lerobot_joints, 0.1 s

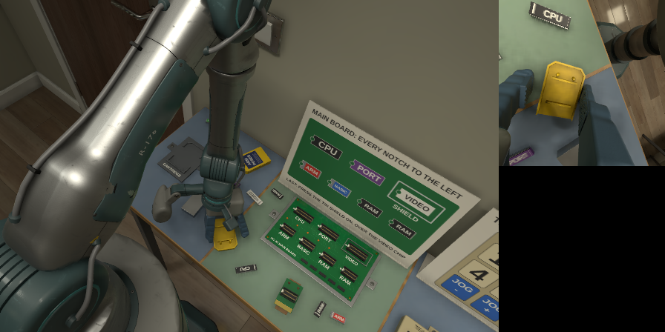R joints 0 54 131 -24 9 -21, 336 -16 18, -23 -6 -97, -70 71 12, 71. Torso joints 266. Camera 62 -248 868, 49 27 -83, 56 -82 7
{"j1.pos": 0.1, "j2.pos": 54.4, "j3.pos": 130.6, "j4.pos": -23.9, "j5.pos": 8.9, "j6.pos": -21.5, "grip.pos": 79, "t1.pos": 266.3}

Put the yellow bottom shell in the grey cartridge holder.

{"j1.pos": 0.0, "j2.pos": 54.3, "j3.pos": 130.6, "j4.pos": -24.1, "j5.pos": 9.0, "j6.pos": -21.7, "grip.pos": 54, "t1.pos": 266.3}
